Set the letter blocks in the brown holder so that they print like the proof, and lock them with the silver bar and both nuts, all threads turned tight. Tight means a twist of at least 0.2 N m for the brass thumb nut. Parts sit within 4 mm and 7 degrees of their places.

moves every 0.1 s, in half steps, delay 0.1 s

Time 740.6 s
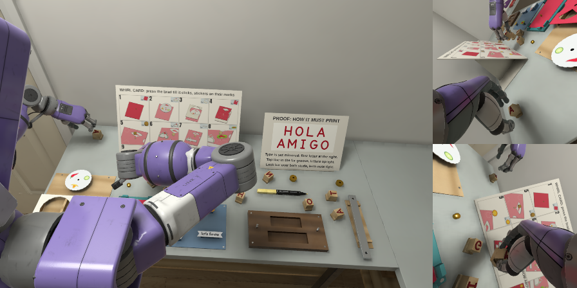C548 R466703405550584519464500593021t515528624i524565625m507564625r490542556e516636354 L387705450503592540400501505037t515479624i524427625m506427625r490460566e342666365

R581498492 L504520504
R555498494 L501508501
R528498498
hold
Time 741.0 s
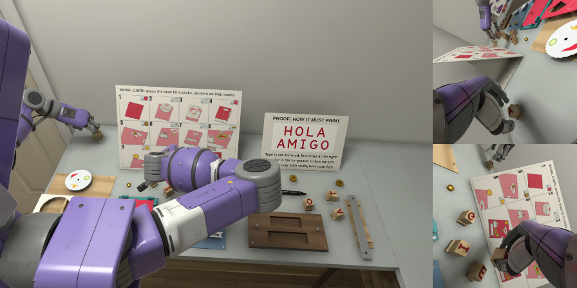C548 R480703404550584519464500593021t515528624i524565625m507564625r490542556e527632340 L388708451505590543401500511037t515479624i524427625m506427625r490460566e345667365

hold
hold
hold
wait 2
L514514506501502501500
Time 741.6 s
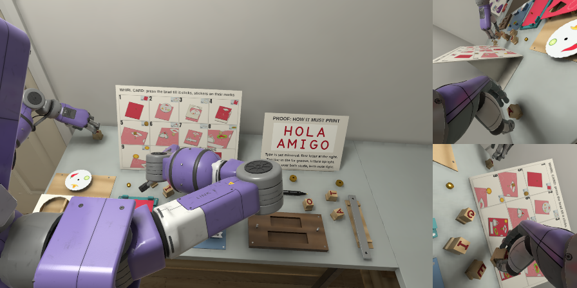C548 R482703404551584519464500593021t515528624i524565625m507564625r490542556e528632339 L388708451505590543401500511037t515479624i524427625m506427625r490460566e345667365

Rt502515496r500501500 L530526510
L529532513
L522532515t500498500i500503500m500503500
L510532513t500492500i500505500m500505500
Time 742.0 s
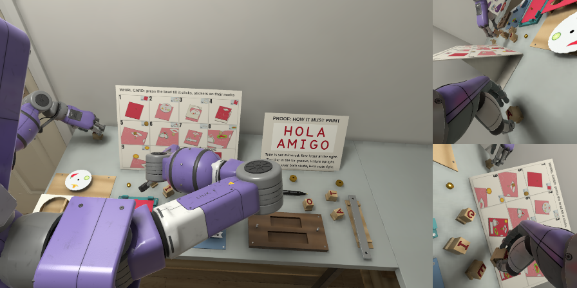C548 R482703404551584519464500593021t516528624i524565625m507564625r490543556e528632339 L393712452505590544401500512037t515479624i524427625m506427625r490460566e349666367

L504526513t500491500i500505500
L501516507t500497500i500505500m500505500
Lt500497500i500505500m500505500
Lt500497499i500502499m500501499
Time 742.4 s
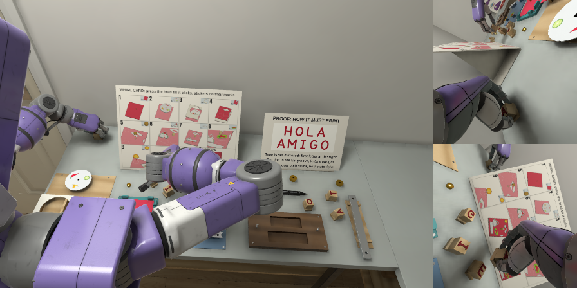C548 R482703404551584519464500593021t516528624i524565625m507564625r490543556e528632339 L394718455505590544401500512025t515472624i524432626m506432625r490460566e354665369

Lt501485496i499505498m500504498r500500498
Lt503475492i498510497m500509496r500500497
Lt503475491i498512497m499511496r500500497
L500496500i499513496m499512495r500500497
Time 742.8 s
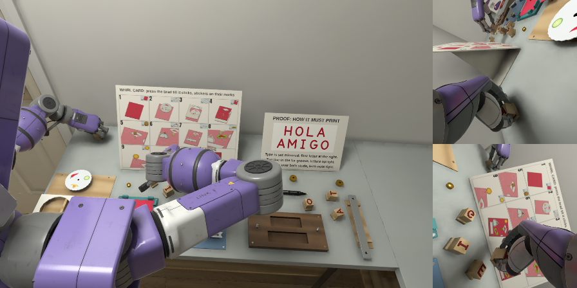C548 R482703404551584519464500593021t516528624i524565625m507564625r490543556e528632339 L394718455505590544401500511022t515470624i524434625m506433625r490460565e354665369

L500474500i499514496r500500497
L500452494500494500500t502478492m500512496r500500497
L503448477500480500500t502480493i498513496m500511496r500499497
L506462458499462501500t502481494i498511497r500499497
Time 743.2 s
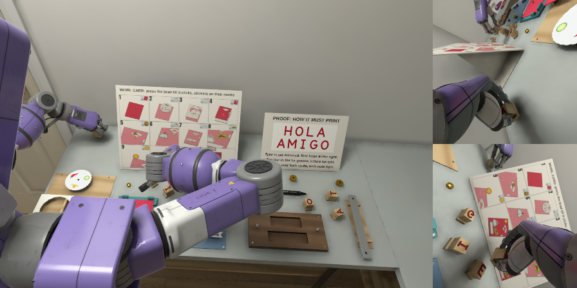C548 R482703404551584519464500593021t516528624i524565625m507564625r490543556e528632339 L394712455504590544401500510021t515469624i524434625m506434625r490460560e352665368

L511476437499446501500t502482494m499510497
L517488423500434500500t501484495i499510497m499509497r500499498
L520492414501424499500m500508497e491568428
L520492408500416497500t501485495i499509497r500499499e521568430
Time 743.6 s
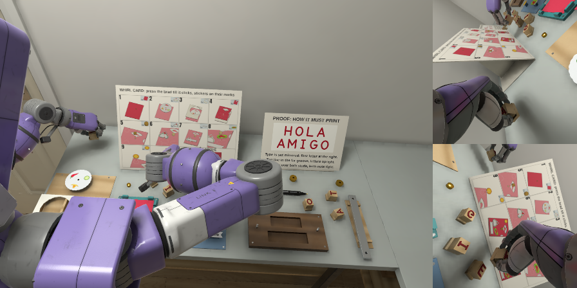C548 R482703404551584519464500593021t516528624i524565625m507564625r490543556e528632339 L395707443487590542403498475021t515470624i523434625m506434625r490458557e342676356

L519490407501412499500i499508498r500499499e546562439
L517490408501412499500m499507497e566554448
L517488411500414500500t502483495i499508498m499508497e564536469
L514490414500418500500i499509498e563520484
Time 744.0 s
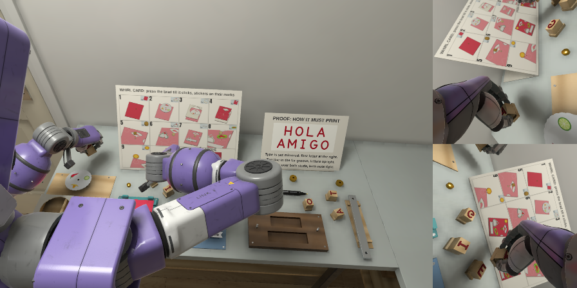C548 R482703404551584519464500593021t516528624i524565625m507564625r490543556e528632339 L398705423467590529435500424021t515470624i524434625m507434625r490457556e350689343

L511492425500428500500t502482494e561514488
L511494439499440501500e560510490
L509496455497456503500t502483495
L506498469497470503500
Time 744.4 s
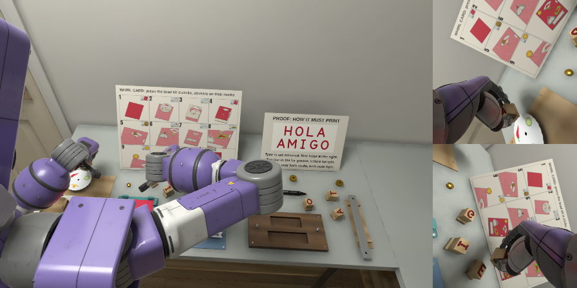C548 R482703404551584519464500593021t516528624i524565625m507564625r490543556e528632339 L400704406458590509481501402021t515470624i524434625m506434625r490457556e361693339

R500500500 L503500483499484501500
hold
hold
L500500500499500501500t502484495
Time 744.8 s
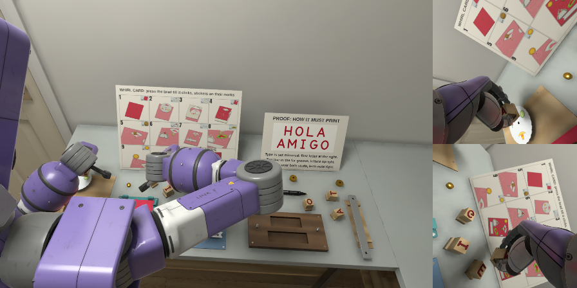C548 R482703404551584519464500593021t516528624i524565625m507564625r490543556e528632339 L401703402456590502495500400021t515470624i524434625m506434625r490457556e366694338

hold
hold
B500499500
B499497500
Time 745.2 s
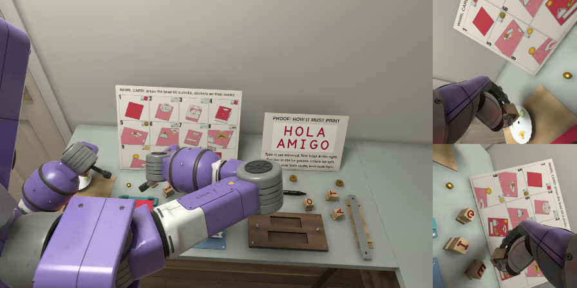C548 R482703404551584519464500593021t516528624i524565625m507564625r490543556e528632339 L401703402456590502496500400021t515470624i524434625m506434625r490457556e366694339

B499495500
B499492500
B498490500
L501500501 B497487500
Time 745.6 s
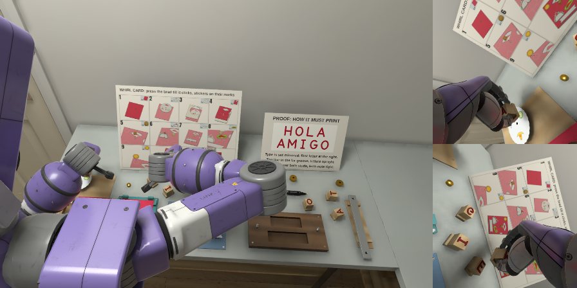C548 R484702403551584519464500593021t516528624i524565625m507564625r490543556e530632339 L403703401456590502495500400021t515470624i524434625m506434625r490457556e368694338

B497485500
B497482500
B496481500
B496479500
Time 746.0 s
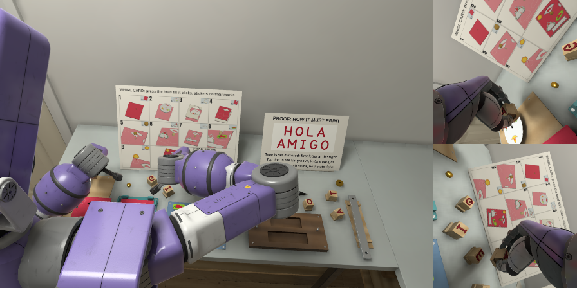C548 R491703402551584519464500593021t516528624i524565625m507564625r490543556e536632337 L410703400456590502495500400021t515470624i524434625m506434625r490457556e374693337

B496476500
B495475499
B495473499
B494471500
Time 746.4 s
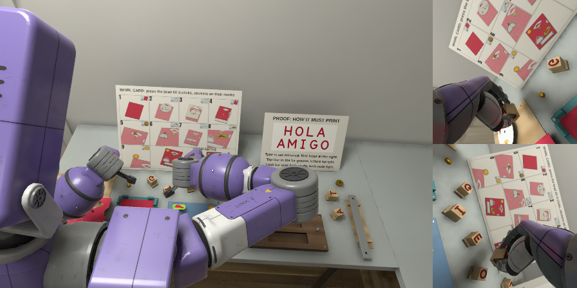C548 R501703399551584519464500593021t516528624i524565625m507564625r490543556e546632335 L420703398456590502495500400021t515470624i524434625m506434625r490457556e384693335

B494468500
B494467500
B494466500
B493465500
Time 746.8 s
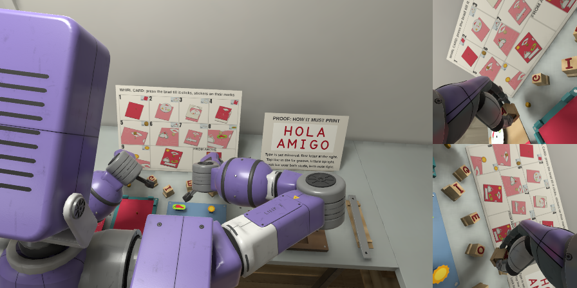C548 R514703396551584519464500593021t516528624i524565625m507564625r490543556e558632332 L433703395456590502495500400021t515470624i524434625m506434625r490457556e397693332

B493464500
Lm500507498 B492462500
B492461500
B492460499
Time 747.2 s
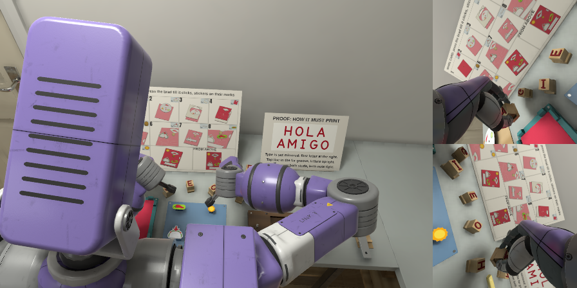C548 R527703393551584519464500593021t516528624i524565625m507564625r490543556e573632328 L446703391456590502495500400021t515470624i524434625m506434625r490457556e411693328

B493460499
Lt501485496 B493459500
B492459500
Li498508498 B492458500
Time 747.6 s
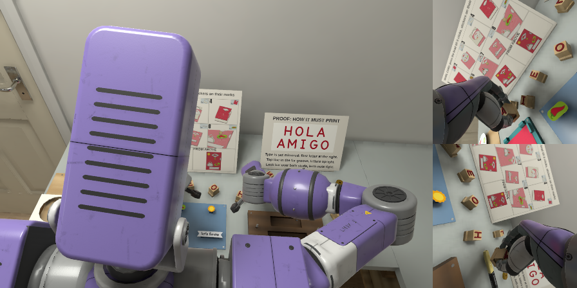C548 R546703389551584519464500593021t516528624i524565625m507564625r490543556e590632324 L465703387456590502495500400021t515470624i524434625m507434625r490457556e428693325

Lt502485496 B492457500
B492458500
B492459499
Lt501487496m499506498 B492458499
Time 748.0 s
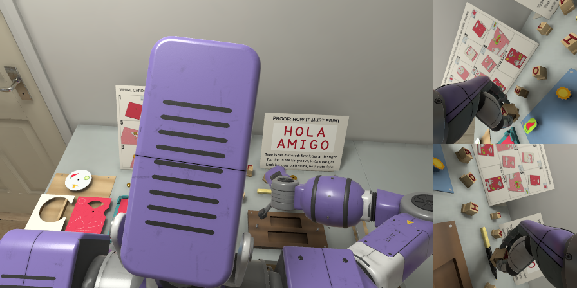C548 R564703384551584519465500593021t516528624i524565625m507564625r490543556e608632320 L483703383456590502495500400021t515470624i523434626m507434625r490457556e446693320

B492459500
Li500507498 B492460500
B492460500
B493460500
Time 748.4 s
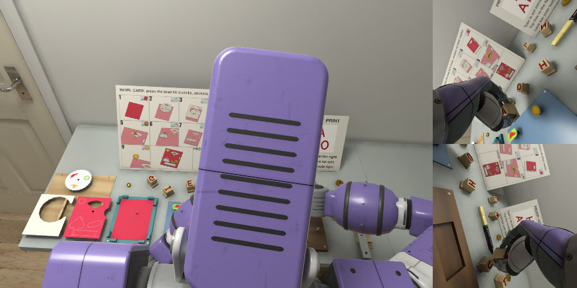C548 R581703380551584519465500594021t516528624i524565625m507564625r490543556e625632316 L500703379456590502495500400022t515470624i523434626m506434625r490457556e463693316

B493461500
B493463499
Lt501486496i499508498 B493463499
B493465500
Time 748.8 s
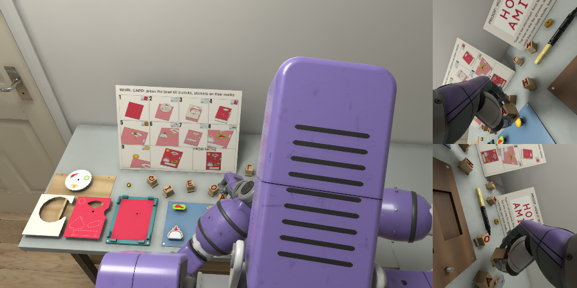C548 R597703376551584519465500594021t516528624i524565625m507564625r490543556e641632312 L516703375456590502495500400022t515470624i524434625m506434625r490457556e479693313

B493466500
B494468500
B494470500
B494471500
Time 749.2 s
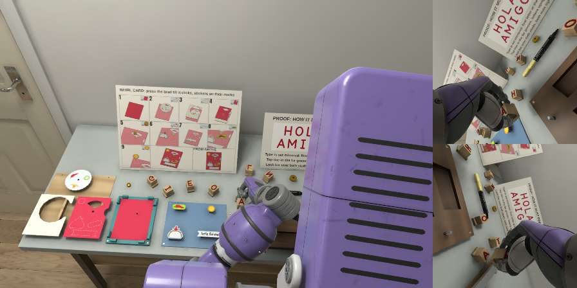C548 R610703373551584519465500594021t516528624i524565625m507564625r490543556e656632308 L529703372456590502495500400021t515470624i524434625m506434625r490457556e494693309

B495472500
B495475500
B496477500
B496479500
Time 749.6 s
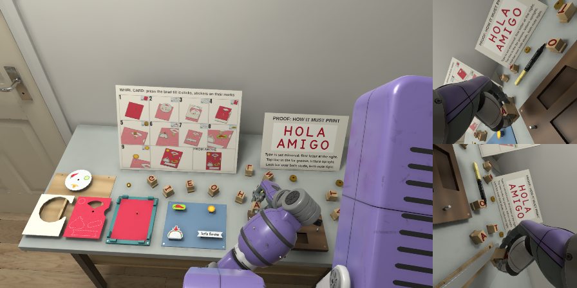C548 R622703370551584519465500594021t516528624i524565625m507564625r490543556e667632306 L541703369456590502495500400021t515470624i524434625m506434625r490457556e505693306

B496481500
B497483500
B497485499
B498487499
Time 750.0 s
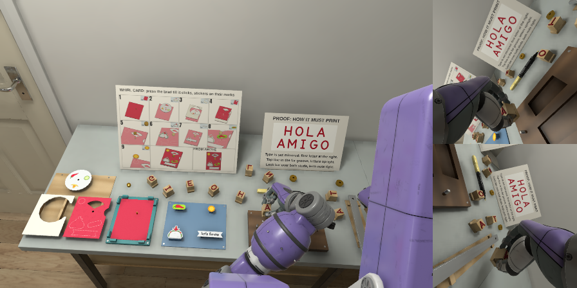C548 R630702368551584519465500594021t516528624i524565625m507564625r490543556e675632304 L549703367456590502495500400021t515470624i524434625m506434625r490457556e513693305

B498490500
B499493500
B499495500
hold
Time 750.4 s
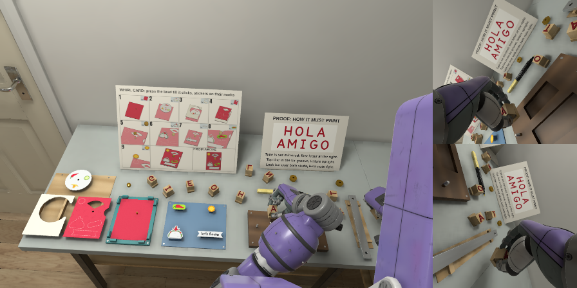C548 R634703368551584519465500594021t516528624i524565625m507564625r490543556e679632303 L553703367456590502495500400021t515470624i524434625m506434625r490457556e518693304

hold
hold
L513516499
L526530498
